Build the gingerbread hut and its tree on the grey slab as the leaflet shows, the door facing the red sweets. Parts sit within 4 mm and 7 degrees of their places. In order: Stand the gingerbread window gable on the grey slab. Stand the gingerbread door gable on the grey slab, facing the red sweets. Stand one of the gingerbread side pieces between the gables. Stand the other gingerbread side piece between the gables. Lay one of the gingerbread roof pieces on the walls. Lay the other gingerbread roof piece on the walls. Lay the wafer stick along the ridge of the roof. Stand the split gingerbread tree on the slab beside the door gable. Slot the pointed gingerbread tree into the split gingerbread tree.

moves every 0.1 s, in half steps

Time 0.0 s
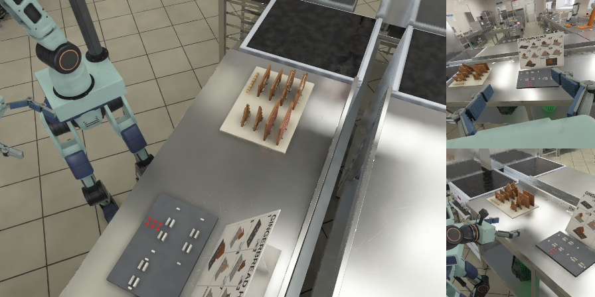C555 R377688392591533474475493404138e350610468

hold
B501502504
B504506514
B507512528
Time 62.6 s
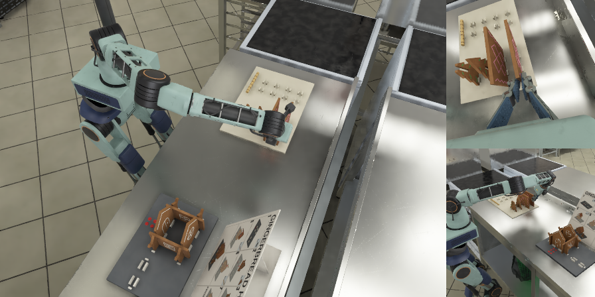C555 R550754442523583550591500458007e450679425

R499478498
R499456498
R492432494502504499500
R484420488502508501500e474460497
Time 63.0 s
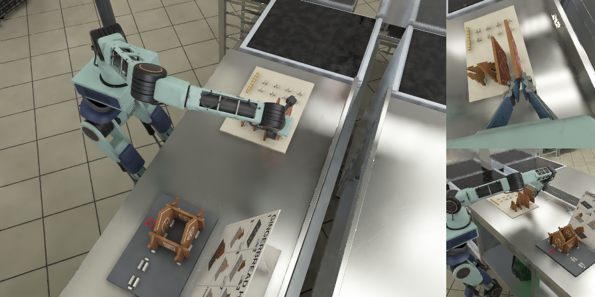C555 R549743441524583550590500456007e448674425

R470418476506514505500e462460493
R457426467510520505500e448458487
R445436456512526505500e431462479
R433450451512530507500e420466478
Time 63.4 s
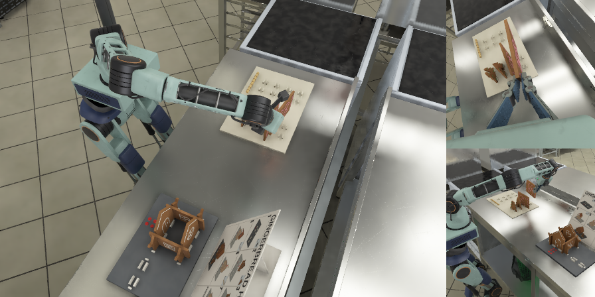C555 R539727433530581551581507442007e437665422

R427464447515532508500e417472481
R425476445515534508500e416478484
R427486445515532508500
R427492445515532508500
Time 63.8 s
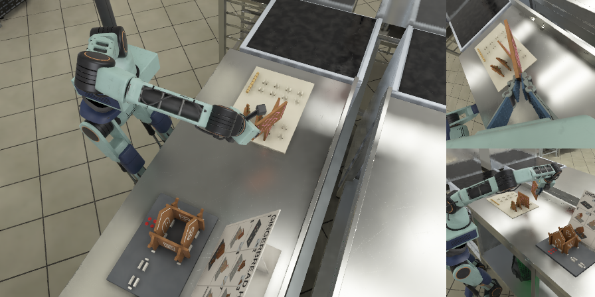C555 R525723422537578551566517426007e418659419

R424498444517534507500
R422502444517534507500e423496494
R424504444517532507500e425502495
R424508444517532507500e431502500
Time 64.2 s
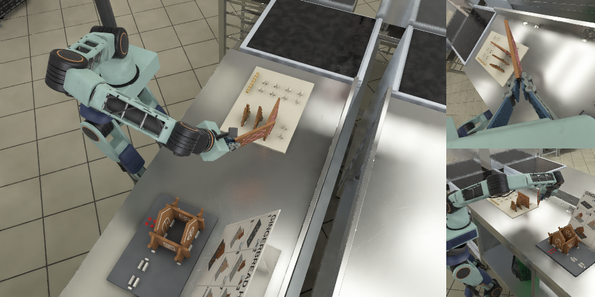C555 R506723408547573549541531414007e400657418

R424510444518534505500e432502504
R424510444518532505500e439506504
R424510444516530506500e443508505
R424512444516532506500e444508507
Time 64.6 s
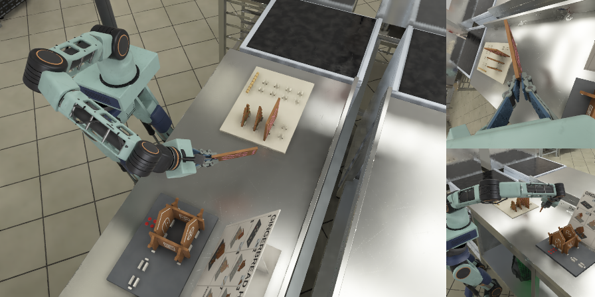C555 R489726396556569545517544412007e386658419

R424512444518532505500
R425512445520532504500
R424514444520532504500
R426512443518530503500e454520508
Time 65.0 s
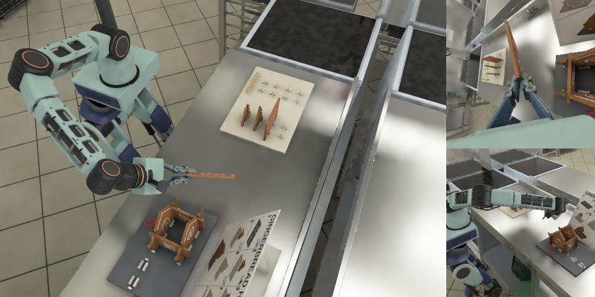C555 R472728383565565540494557418007e375660421

R427514445518530503500
R430516448519530501500
R432518449517528501500
R438518454515524502500
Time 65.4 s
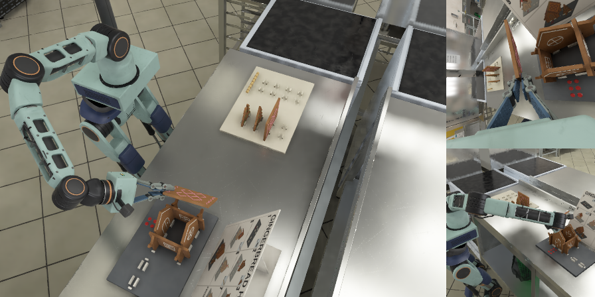C555 R458732373572561535478567429007e367665422

R454520466513518500500e479528498
R470522478508512500500
R486514488
R497506497
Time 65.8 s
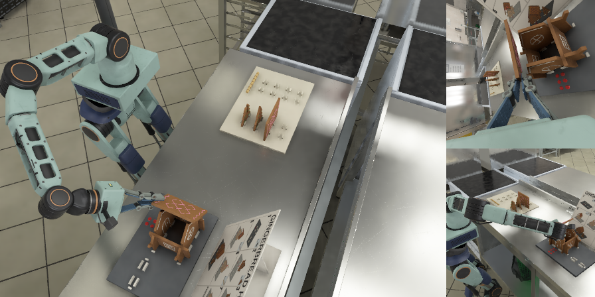C555 R451736367575558531471571436007e364670422

hold
hold
hold
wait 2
R501508502
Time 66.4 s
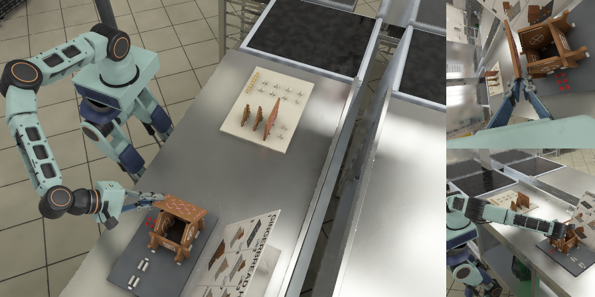C555 R451736367575559531471571436007e364670422

R501518504499500498500
R501520504
R501518502
R500516500
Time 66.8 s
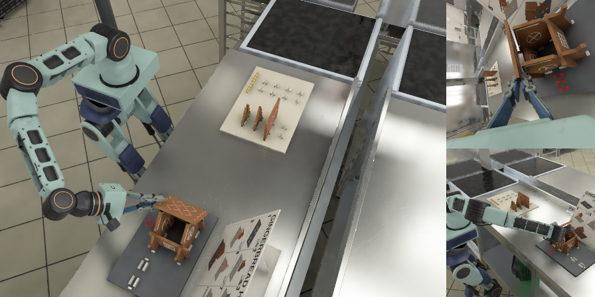C555 R451740368575558531472571436007e364671421

R500514500
R500510500
R500504500
R500502500
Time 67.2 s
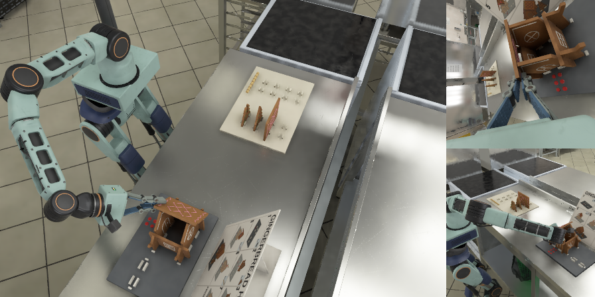C555 R451742367575558531472571436007e364672421

hold
hold
R500500500500500500521
hold
hold
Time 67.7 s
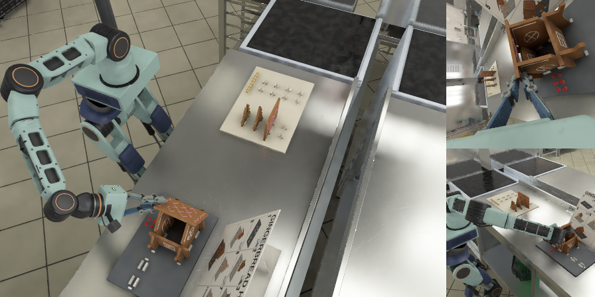C555 R451742367575558531472571436016e364673421

hold
hold
hold
R498498499
R486488494
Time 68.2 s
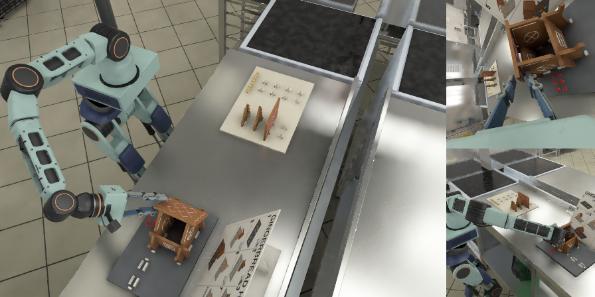C555 R451742367575558531472571436028e364673421

R471478488
R459470483
R455464482
R454456485498496499500
